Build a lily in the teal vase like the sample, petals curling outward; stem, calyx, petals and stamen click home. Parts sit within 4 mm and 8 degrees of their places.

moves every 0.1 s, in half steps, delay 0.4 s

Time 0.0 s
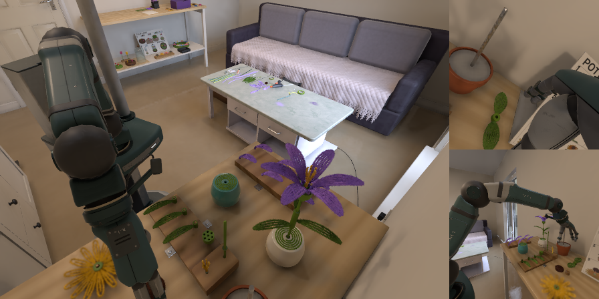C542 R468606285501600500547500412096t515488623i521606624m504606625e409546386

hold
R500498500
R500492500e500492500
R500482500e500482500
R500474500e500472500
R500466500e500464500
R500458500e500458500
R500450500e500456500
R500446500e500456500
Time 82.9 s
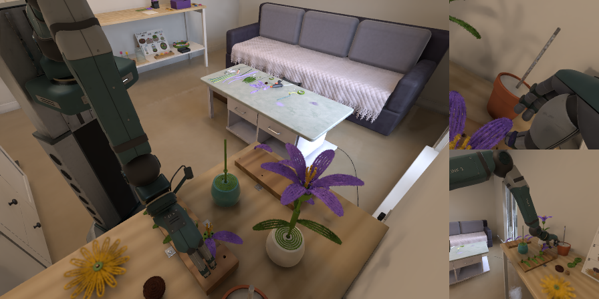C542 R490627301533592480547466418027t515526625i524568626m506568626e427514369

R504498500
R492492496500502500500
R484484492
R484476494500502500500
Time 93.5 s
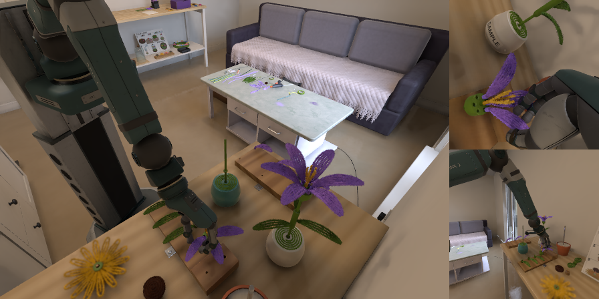C542 R483629313487595473590500457019t515529624i524564625m506564625e427507374

R504500498
hold
hold
hold
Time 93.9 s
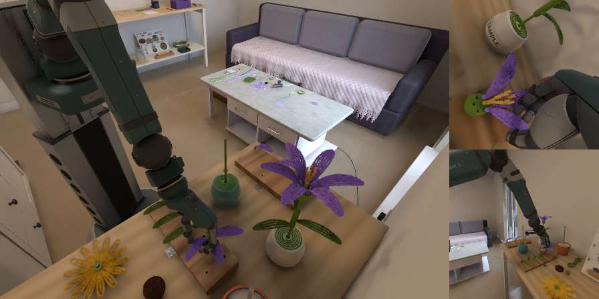C542 R483629312487595473590500457019t515530624i524563625m506564625e427507374

R502500498
R504500498
R504500498
hold
hold
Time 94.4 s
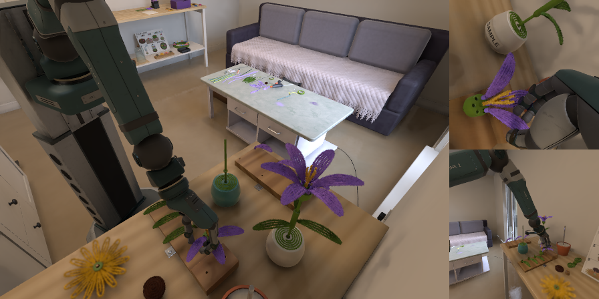C542 R484629312487595473590500457019t515529624i524563625m506564625e427507374

hold
Rt500501500i499500500
Rt500501500i500499500
Rt500498500i500502500m500502500
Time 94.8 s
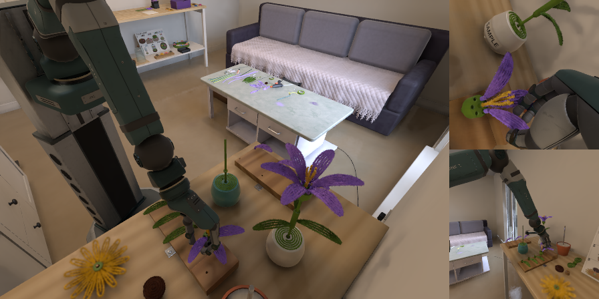C542 R484629312487595473590500457020t515529624i524563625m506564625e427507374

Rt500496500i501505500m500505500
Ri500504500
Ri500503500m500502500
hold
Ri500501500
hold
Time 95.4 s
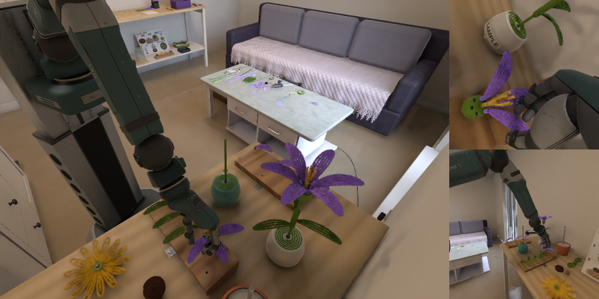C542 R484629312487595473590500457027t515526625i524567625m506568625e427507374

hold
R500496500
R500488500
R500482500
R500480500
R500484500
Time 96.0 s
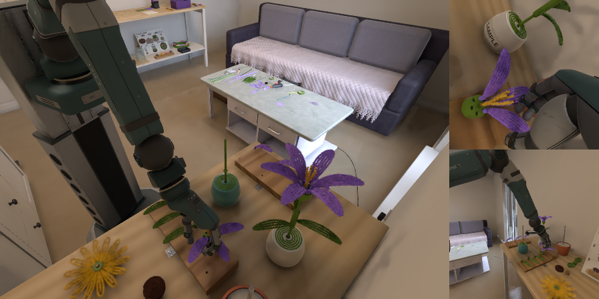C542 R484629312487595473590500457028t515525625i524568625m506569625e427507374

R500490500
hold
hold
hold
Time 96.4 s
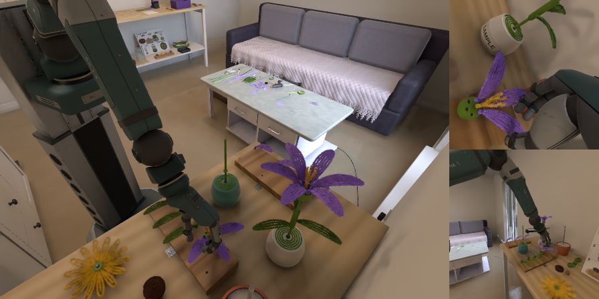C542 R484625312487595473590500457028t515525625i524568625m506569625e426505375

Rt501511500i500489500m501489500
R502498500502502500500t501510498i499497500m500496499
Rt500504500i500497500m500497500
Rt500503500i500495500m500495500
Ri500495500m500496500
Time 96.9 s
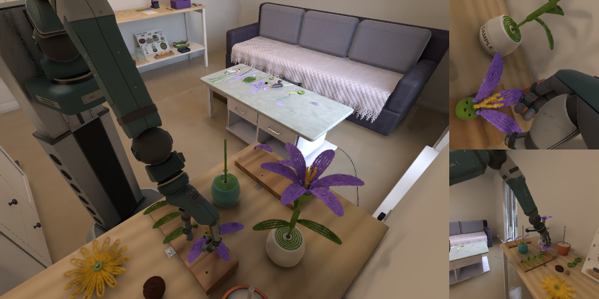C542 R484625312487595473590500457024t515527625i524566625m506566625e426504375

R500502502
R500508502t501515495i498493497m500493497
R498516502t500501500i500499500m500501500
R496516502t501508497i499496499m500496499
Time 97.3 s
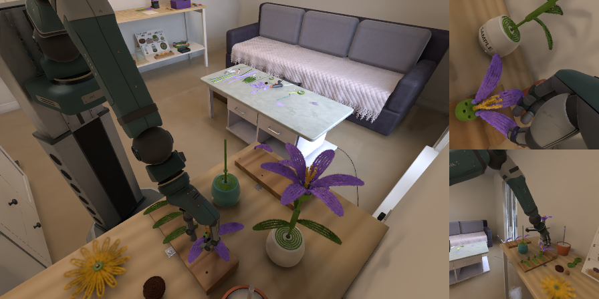C542 R484625312487596474590500456010t515534624i524559626m506559625e426504375

R494514504t501514494i499493497m499493497
R496512504t500499500i500501500m500500501
R498512504t499491503i501503501m500504502
R500510504
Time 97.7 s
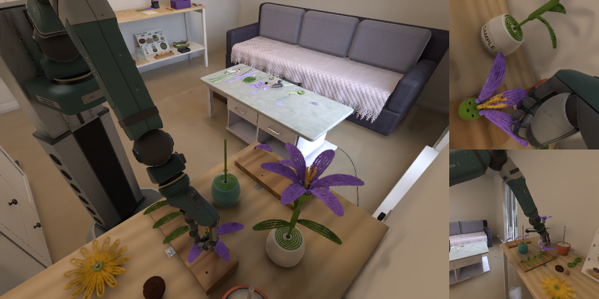C542 R484627312487596474590501457000t516541623i523556625m506557624e427506374

R500510504i501502501
R502512504t500494502
R502512504500498500500t500494502
R502512506
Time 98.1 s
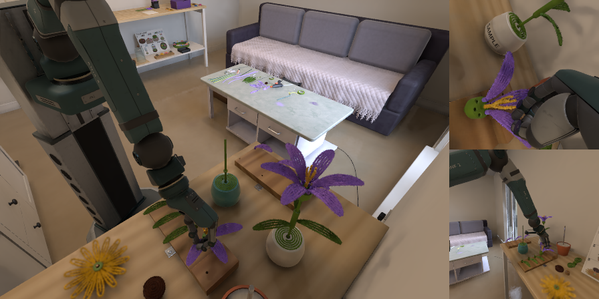C542 R484629313487596474590500457001t515540623i524557625m506557625e427507374

R500514506t501495502m501501501
R500516506t502495502
R500516506t504494502
R502518506
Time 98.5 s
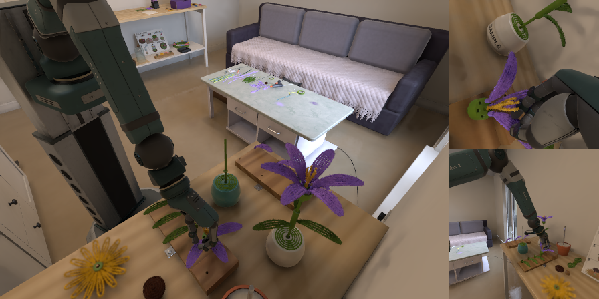C542 R484630314488596473590500457005t513538624i524558625m506557625e428507374

R502520508502498502500m500503502
R502522508t504496501m500504503
R500524508t505497501m500505503
Rt506497501
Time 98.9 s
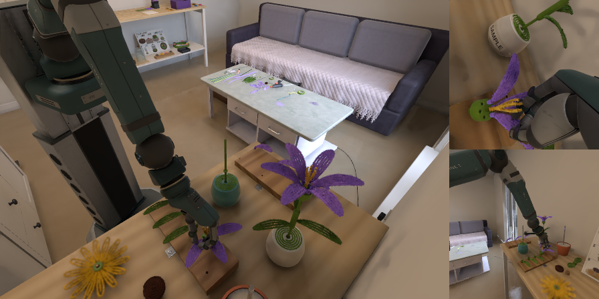C542 R484630314488596473591499458006t513536625i524557625m507555624e428508374

R500522508t507497501m501507504
R500516504
R498508502t508497500m501508504
R496498498502502500500t503500500m501509505
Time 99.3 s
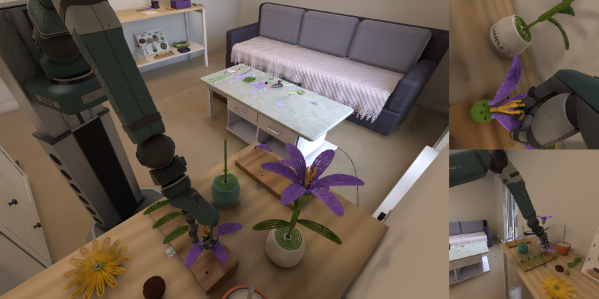C542 R485631315488595472591500458005t512535625i524558625m506554623e428508374

R496490494t498502499m501509505
R498478494502502500500t496503499
R500468494
R498464494m500498499
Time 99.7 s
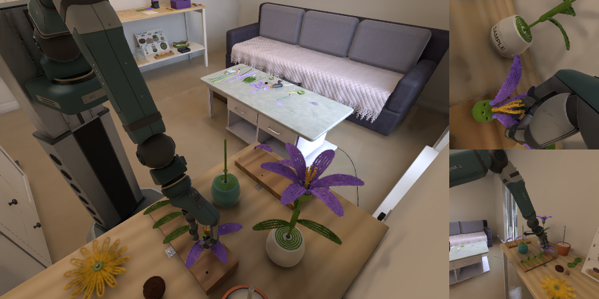C542 R484630315488595473591500458009t520533625i524558625m507557625e428507374

R498466496500502500500t499501500m499495497
R498480496m499495497
R500492498
hold
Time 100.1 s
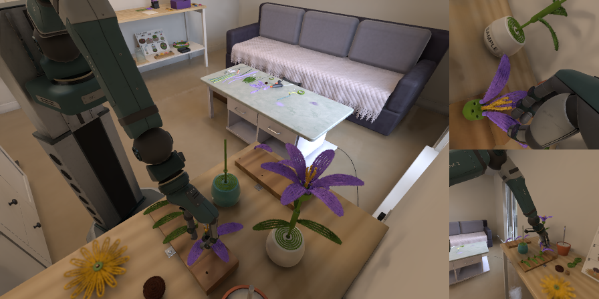C542 R484625314487596474590500457010t516536624i524558625m507563628e426503376

Rm500499500
Rt500493500i500506500m500506500
R496500496502508494500t500489500i500510500m500511500
R492500492502516486500
R486500486504530474500m500505500
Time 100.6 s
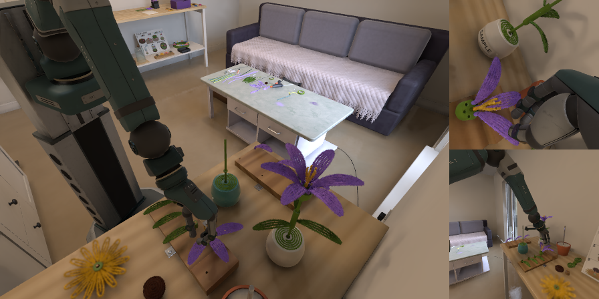C542 R484622313487596474590500457007t515536624i524558625m506558625e425502377

R480500482504540462500
R474502480506546454500
R472502478508546450500
R474504480508544450500
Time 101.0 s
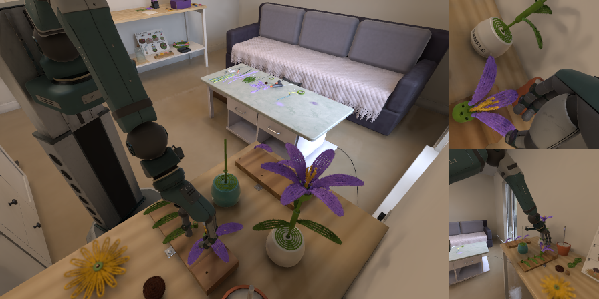C542 R482622312494597477584493447027t515526624i524567625m506568625e424502376

R476508480506538454500
R484522488504524468500
R492534494
R498526498500502496500
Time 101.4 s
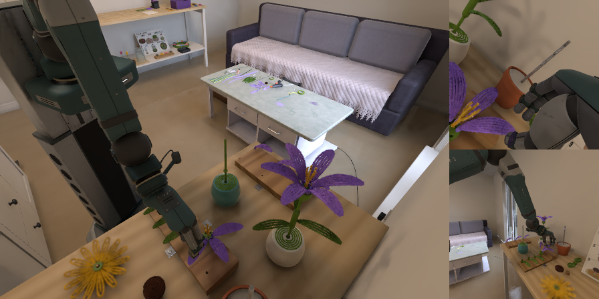C542 R478622308520596480556472422028t515525624i524568625m506568625e421503372

R500510498
R512500492
R526500486500496500500
R540500480
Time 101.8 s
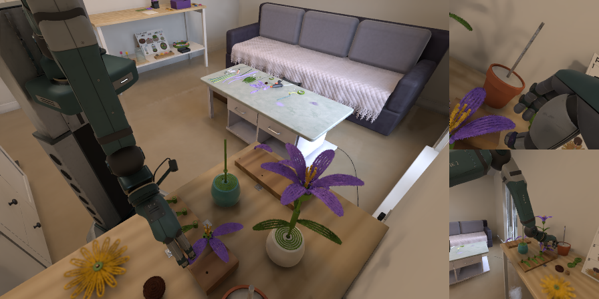C542 R477627306532592479543466416028t515525624i524568625m506568625e422509369

R546500480500496500500
R546500486500494500500
R544500492500494500500
R538498496500494500500
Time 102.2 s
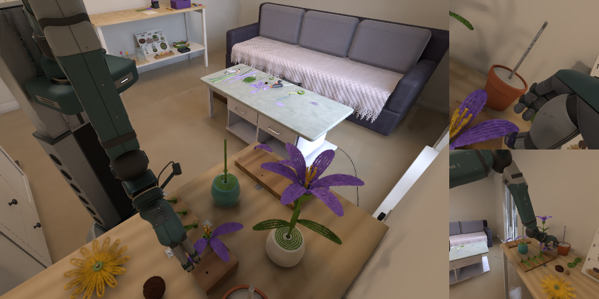C542 R482627303532592479544466417028t515525624i524568625m506568625e424511368

R532500502
R526500504500496500500
R522500504498496500500
R514500502
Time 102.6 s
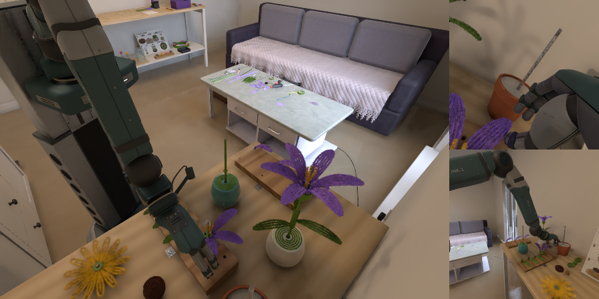C542 R491627301533593481547467418028t515525624i524568625m506568625e427514369

R504498500
R494492496500502500500
R486484494
R486476494500504500500
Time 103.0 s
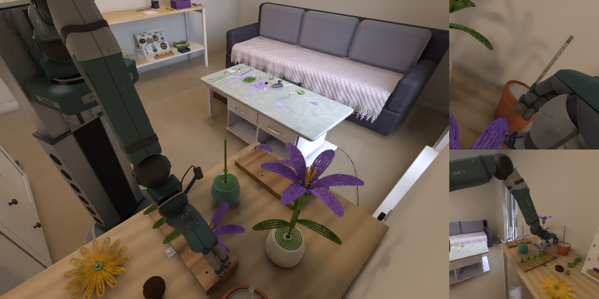C542 R495627302533592481549466420028t515525624i524568625m506568625e429515369

R490474496
R496484498
R498494498
hold
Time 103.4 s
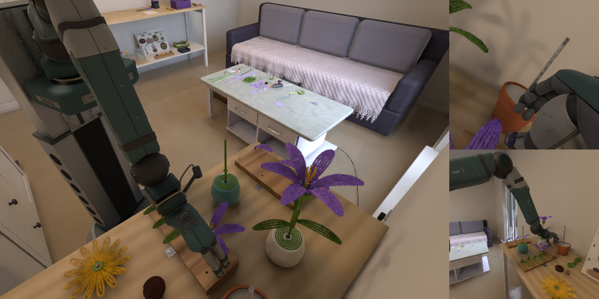C542 R493624301533592481548466419028t515525624i524568625m506568625e427513369

R500500500
R498500502
R488502514t500507499i499497499m500497499
R472504530500498502500t500503500i500497500m500497500
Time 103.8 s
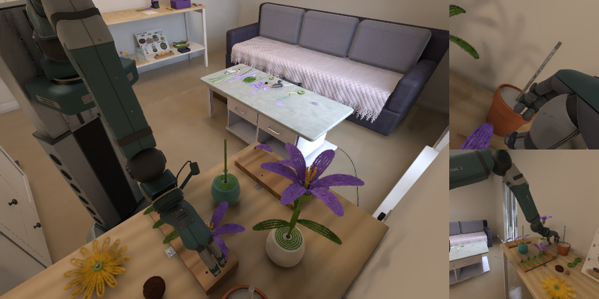C542 R493622301533592481548466419028t515525624i524568625m506568625e426511370

R449508554498498504500t500509498i499496499m500496499
R431510571498496506500t500499501i500500501m500499501
R417514585498496508500t500506498i500498499m500497499
R411516591496496508500t500496501i500501501m500501501
R411520591496494510500
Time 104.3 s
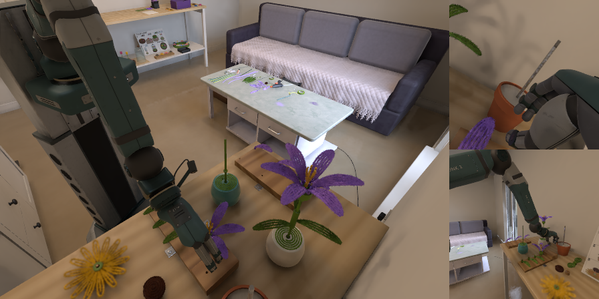C542 R489623305532593480548466419021t515529624i524565625m506566625e425508371

R413524585496494512500
R421532571496494514500
R433540557496492516500
R460544534498494512500
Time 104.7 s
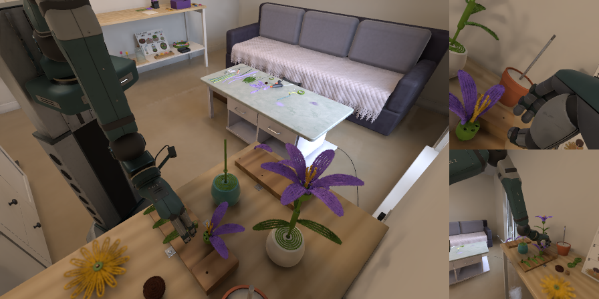C542 R469626324527594478553466422020t515530624i524565626m506565625e422502374

R484542514
R498526502
R498510502498500500500
R488500514494496500500
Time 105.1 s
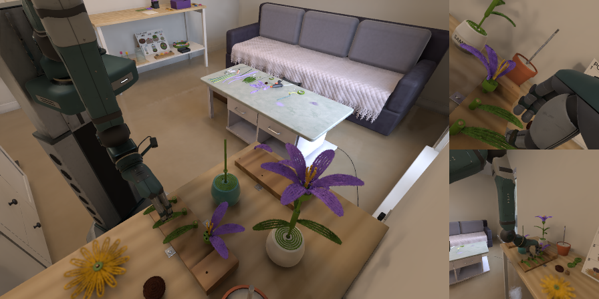C542 R456633336520595476559469425022t515528624i523565626m506565626e422504372

R474498530488494502500
R466498550480488504500
R465500568472482506500
R477500578468476506500
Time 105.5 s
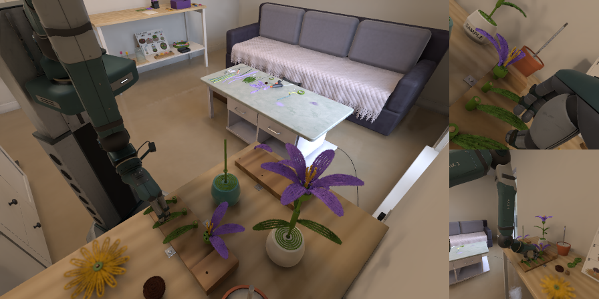C542 R454637338519595475560468427022t515528624i523565626m506565626e423508370

R491502580466472504500
R507502578468470504500
R519502572470470502500
R527502560472472502500
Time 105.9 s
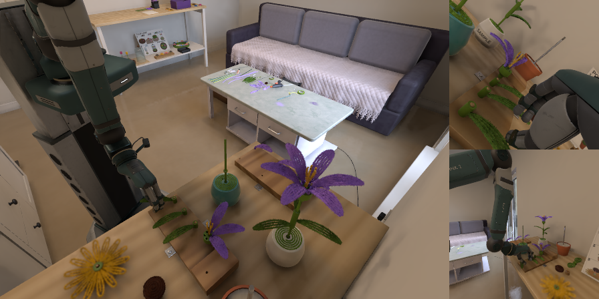C542 R448636350520590461569459441022t515528624i523565626m506565626e428514369

R532502550474474500500
R532502538480478500500
R530502528484482500500
R528502520486486500500
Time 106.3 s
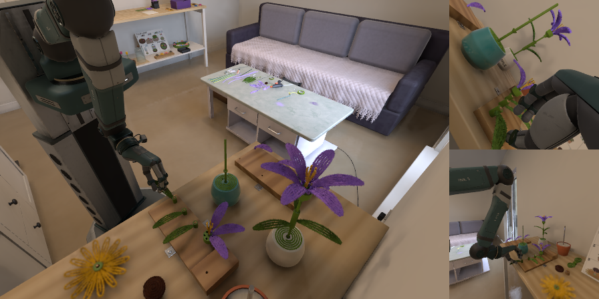C542 R450636362527581448579451464022t515528624i523565626m506565626e439527373

R526502516486488498500
R522500512488490498500
R520500508490492498500
R512500506
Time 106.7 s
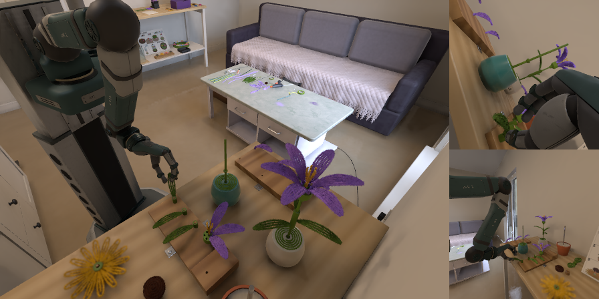C542 R456636369535573441583447483022t515528624i523565626m506565626e445532378

R504500502
R492492502
R484482502500502500500
R484474502
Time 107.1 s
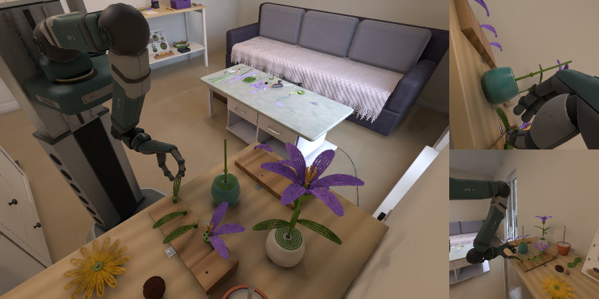C542 R461636371539568438583445493022t515528624i523565626m506565626e448535381

R490472502
R496482500
R498494500
hold
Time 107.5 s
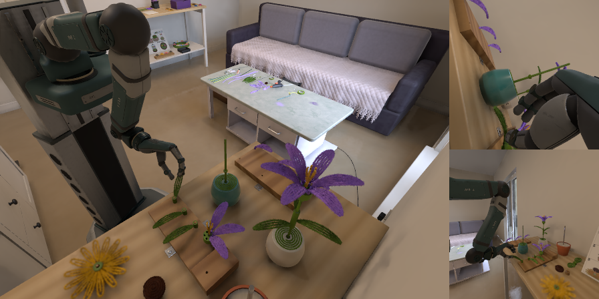C542 R459634372539568438583445492022t515528624i523565626m506565626e447532381

hold
R498500496494498508500
R496502494484496518500
R492506490472490532500
R488508486462486544500
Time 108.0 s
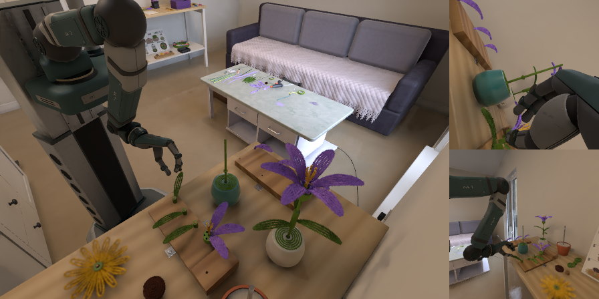C542 R458631372539568438583445492022t515528624i523565626m506565626e446530381

R484510482456482550500
R484510480453480554500
R482512480453478554500
R482510480455476556500
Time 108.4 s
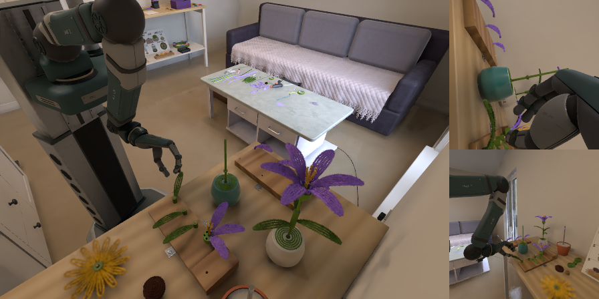C542 R457631370531564430591459504022t515528624i523565626m506565626e445527381

R480510480455474556500
R480512480457474554500
R480512478457472554500
R480512476457470556500
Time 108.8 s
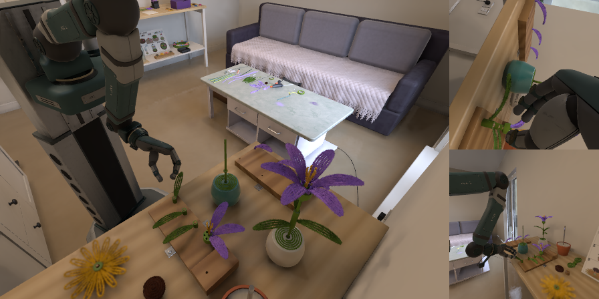C542 R453633365522547415597500525022t515528624i523565626m506565626e443523380

R480510480459468556500
R480510484461466554500
R490510496464460552500
R500510510468456550500
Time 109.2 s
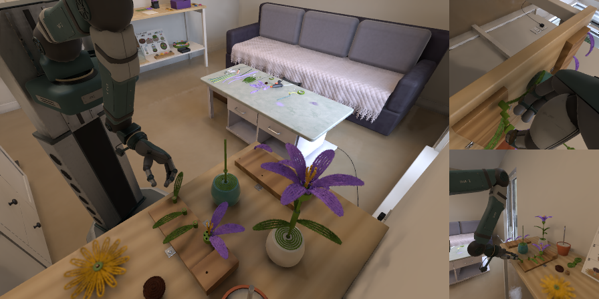C542 R449635361525528407582545535022t515528624i523565626m506565626e441521378

R512506526472456542500
R520504536476456534500
R526504540480458530500
R526504540482460526500
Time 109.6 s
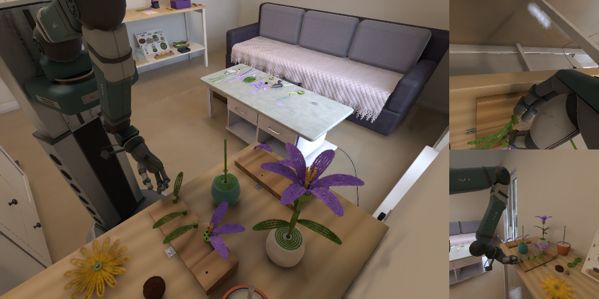C542 R447637359542515410548581535022t515528624i523565626m506565626e439520377

R522502534486468518500
R518502526490476514500
R510500516494486508500
R504500506
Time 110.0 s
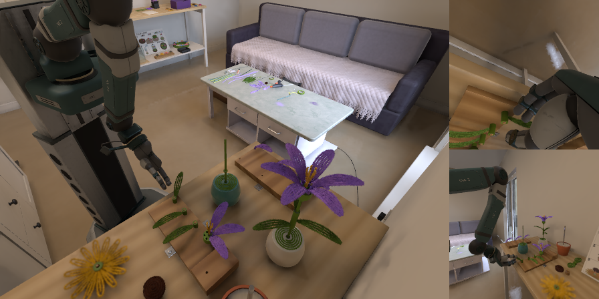C542 R452638367564513425516594530022t515528624i523565626m506565626e443519383

hold
hold
R510504492
R518508482
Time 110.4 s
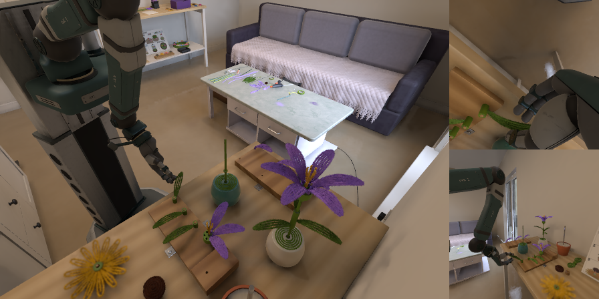C542 R456638372574514434503597525022t515528624i523565626m506565626e445518386

R524510476
R522510478
R514506486500500500500
hold
